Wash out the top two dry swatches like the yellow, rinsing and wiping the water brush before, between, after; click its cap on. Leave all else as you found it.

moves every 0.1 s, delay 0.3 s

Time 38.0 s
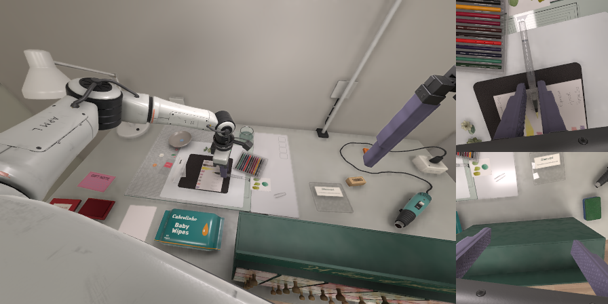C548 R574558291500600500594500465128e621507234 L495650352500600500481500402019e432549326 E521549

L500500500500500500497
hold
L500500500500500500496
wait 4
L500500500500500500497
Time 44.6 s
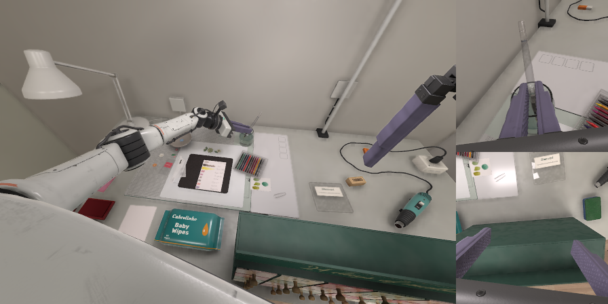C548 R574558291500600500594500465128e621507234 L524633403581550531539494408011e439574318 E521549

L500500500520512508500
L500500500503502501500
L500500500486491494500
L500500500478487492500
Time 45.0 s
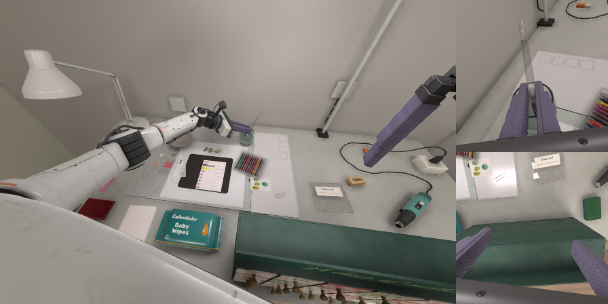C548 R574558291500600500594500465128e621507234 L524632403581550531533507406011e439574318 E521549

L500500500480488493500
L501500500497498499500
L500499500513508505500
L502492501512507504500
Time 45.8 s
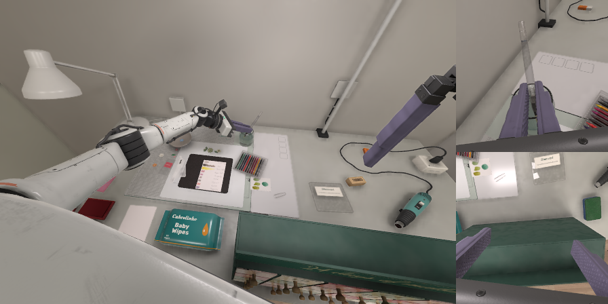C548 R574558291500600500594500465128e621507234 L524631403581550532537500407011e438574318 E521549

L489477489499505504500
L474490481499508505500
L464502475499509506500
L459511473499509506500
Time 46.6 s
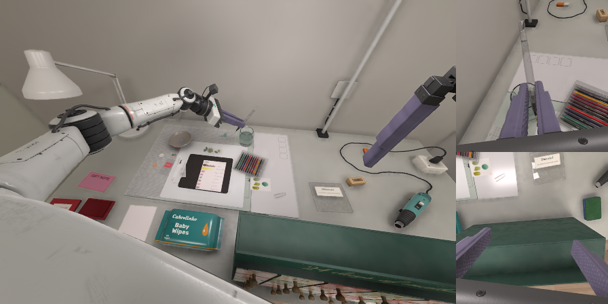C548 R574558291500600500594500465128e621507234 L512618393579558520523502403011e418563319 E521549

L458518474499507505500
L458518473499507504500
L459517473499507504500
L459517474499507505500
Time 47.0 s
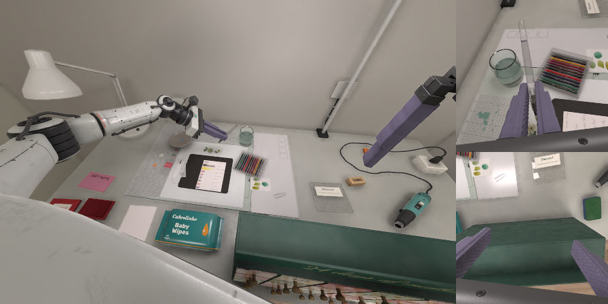C548 R574558291500600500594500465128e621507234 L493626381576564512513503401011e403563312 E521549

L458518474499507505500
L459518474499507505500
L462516476499506504500
L471512481499505503500
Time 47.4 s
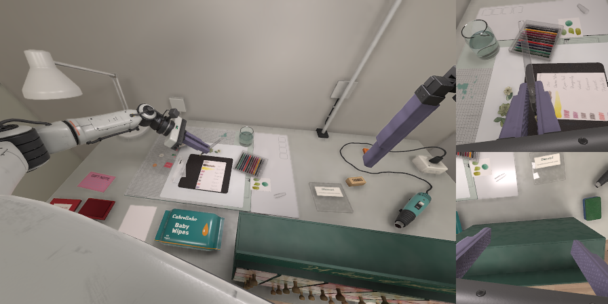C548 R574558291500600500594500465128e621507234 L475634369572569503502502400011e393561305 E521549

L481508488499503502500
L491504494499502501500
hold
L501500500500500501500
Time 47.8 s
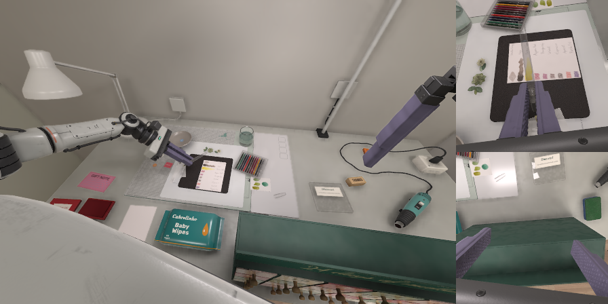C548 R574558291500600500594500465128e621507234 L459641359568573496493501400011e386559299 E521549

hold
hold
L501504499
L503507497
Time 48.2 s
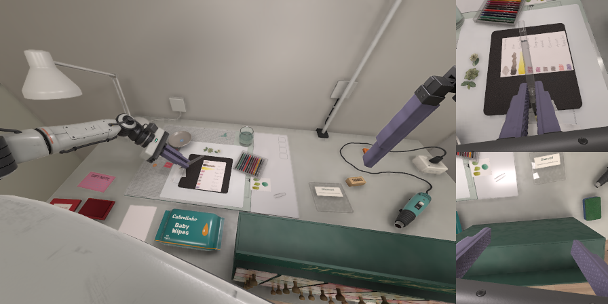C548 R574558291500600500594500465128e621507234 L456642357567574495492500400011e385559298 E521549

L506508496
L507506495
L507502494
L507499494
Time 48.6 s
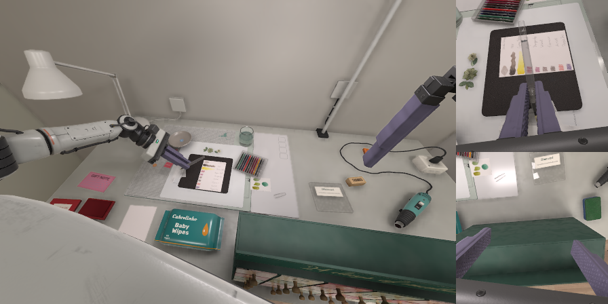C548 R574558291500600500594500465128e621507234 L457643357567574495492500400011e385560298 E521549

L507499494e499496501
L507499494
L507496495
L504493496
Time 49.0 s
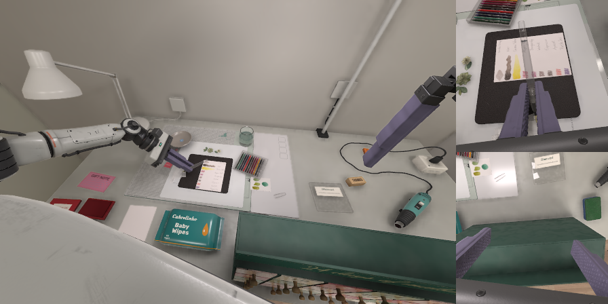C548 R574558291500600500594500465128e621507234 L460644354566575495492500400011e385560298 E521549

L493493501
L483496504
L483502504
L490506502
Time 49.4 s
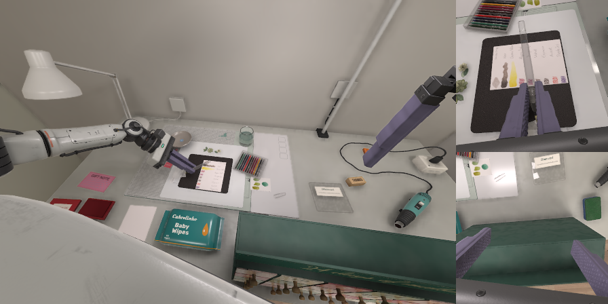C548 R574558291500600500594500465128e621507234 L463643352566575495492500400011e384558298 E521549

L499507500
L505506497
L508503496
L508500496
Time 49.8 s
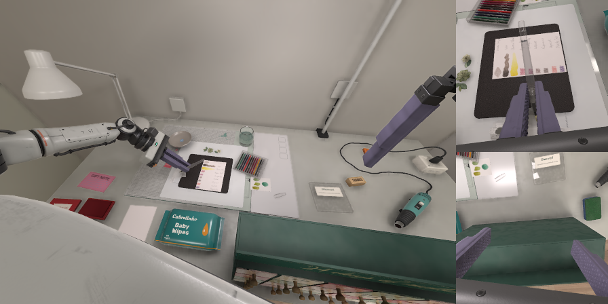C548 R574558291500600500594500465128e621507234 L457643353567574495492500400011e383558297 E521549

L508499496
L509499496
L509498496
L509496496
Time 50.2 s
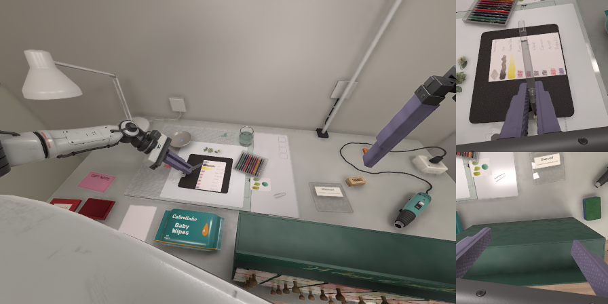C548 R574558291500600500594500465128e621507234 L460645352567574495492500400011e384559297 E521549

L511494500
L516493504
L527496511
L535500516
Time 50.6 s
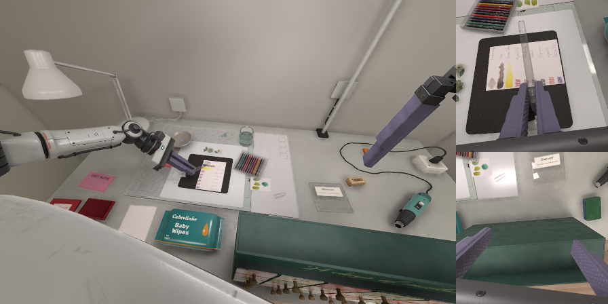C548 R574558291500600500594500465128e621507234 L464644350567575495492500400011e384558297 E521549

L530501513
L520500509
L509500505
L502500501
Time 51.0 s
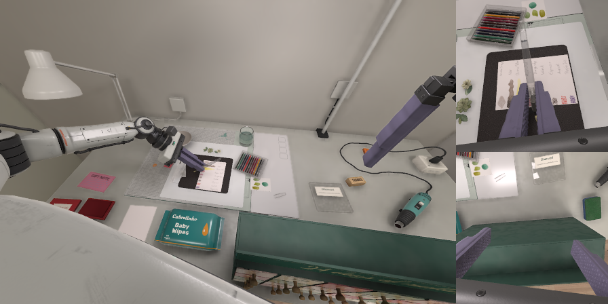C548 R574558291500600500594500465128e621507234 L475642355567574495492500400011e390561302 E521549

hold
hold
L501501500
L501503499
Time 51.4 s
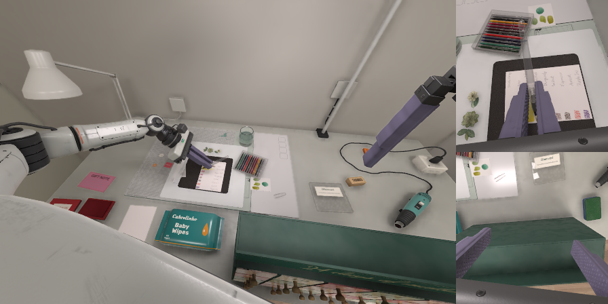C548 R574558291500600500594500465128e621507234 L480642357566575495492500400011e394563305 E521549

L501504499
L501504500
L502503500
L503502500
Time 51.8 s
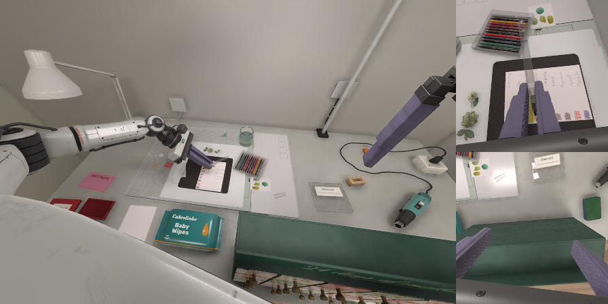C548 R574558291500600500594500465128e621507234 L480643357567574495492500400011e394563305 E521549

L507501499
L510500498
L506496497
L499494497
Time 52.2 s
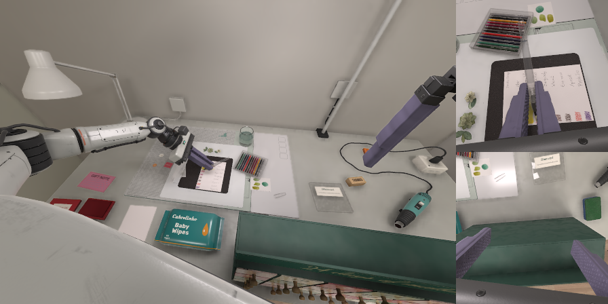C548 R574558291500600500594500465128e621507234 L481644357567574495492500400011e394564305 E521549

L492496497
L488500497
L492503498
L499504499500500499500
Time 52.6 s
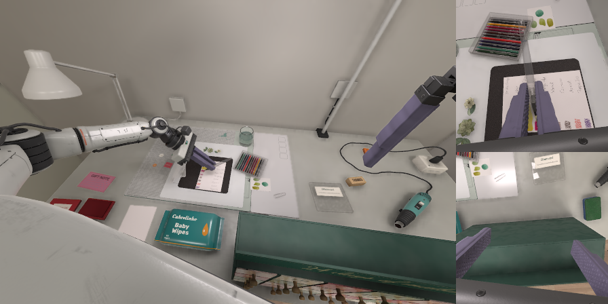C548 R574558291500600500594500465128e621507234 L483643356566575495492500400011e394564306 E521549

L502503500
L503502500
L507501499
L510500498e504497505
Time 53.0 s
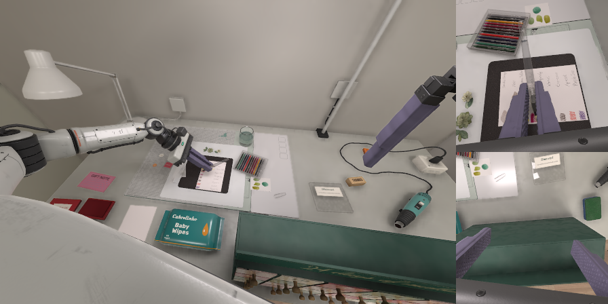C548 R574558291500600500594500465128e621507234 L480644355567574495492500400011e393563304 E521549

L506497500e503496505
L499493503
L492496503
L489500503
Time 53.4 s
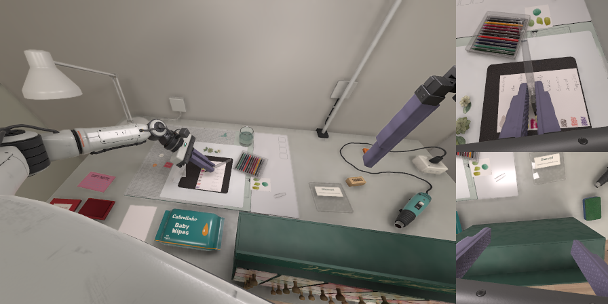C548 R574558291500600500594500465128e621507234 L483644354567574495492500400011e394563305 E521549

L493503502
L499504501
L502504500
L504502500
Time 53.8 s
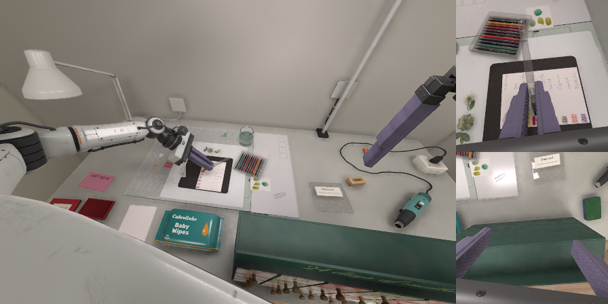C548 R574558291500600500594500465128e621507234 L481643356567574495492500400011e393562305 E521549

L508501499
L510500498
L506496499
L499493500
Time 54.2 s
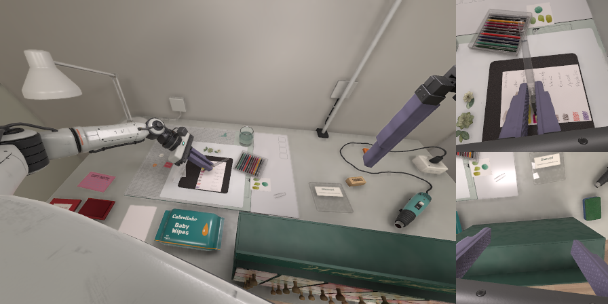C548 R574558291500600500594500465128e621507234 L481644356567574495492500400011e394563305 E521549

L493496501
L491500502
L495504501
L501506500
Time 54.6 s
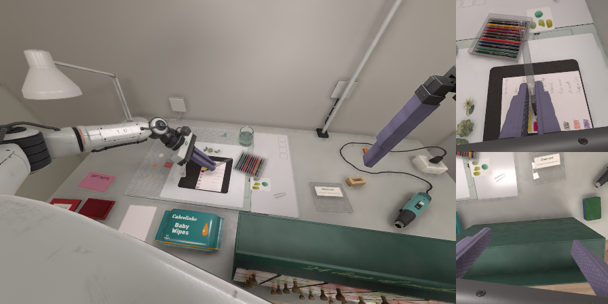C548 R574558291500600500594500465128e621507234 L483643355567574495492500400011e394563306 E521549

L508504499
L511501498
L510500499
L508500499
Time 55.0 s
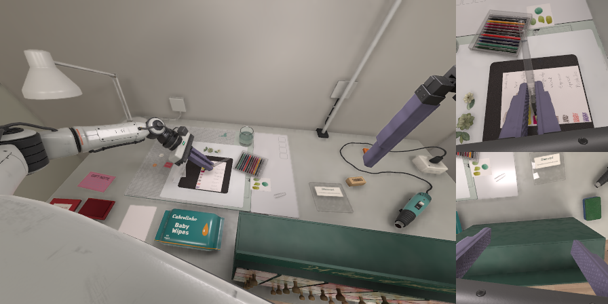C548 R574558291500600500594500465128e621507234 L481644356567574495492500400011e394563305 E521549

L508500499
L508500498
L509500499
L510500499
